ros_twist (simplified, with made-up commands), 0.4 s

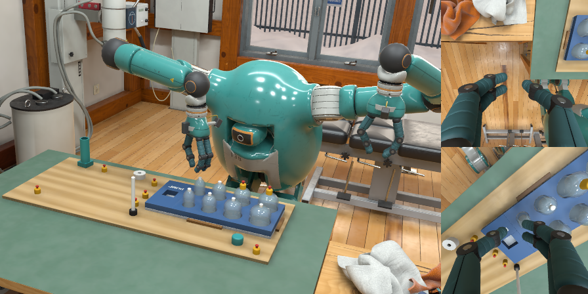R 424 -65 114, 2 5 -100, 50 86 5, 24, tips 0 -21 145, 12 20 147, -12 20 146. L 372 419 243, 1 0 -100, 0 -100 0, 24, tips 0 21 146, 12 -20 147, -12 -20 147. Base. Camera 1638 483 690, -87 -34 -36, -39 92 6

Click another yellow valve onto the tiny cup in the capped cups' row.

right_twist: {linear: {x: -0.012, y: -0.222, z: -0.073}, angular: {x: -0.07, y: 0.02, z: -0.61}}
right_gripper: {position: 0.024}
right_thumb: {thumb_x: 0.000, thumb_y: 0.000, thumb_z: 0.000}
right_index: {index_x: 0.000, index_y: 0.000, index_z: 0.000}
right_middle: {middle_x: 0.000, middle_y: 0.000, middle_z: 0.000}
left_twist: {linear: {x: 0.000, y: 0.000, z: 0.000}, angular: {x: 0.00, y: 0.00, z: 0.00}}
left_gripper: {position: 0.025}
left_thumb: {thumb_x: 0.000, thumb_y: 0.000, thumb_z: 0.000}
left_index: {index_x: 0.000, index_y: 0.000, index_z: 0.000}
left_middle: {middle_x: 0.000, middle_y: 0.000, middle_z: 0.000}
cmd_vel: {linear: {x: 0.000, y: 0.000}, angular: {z: 0.000}}
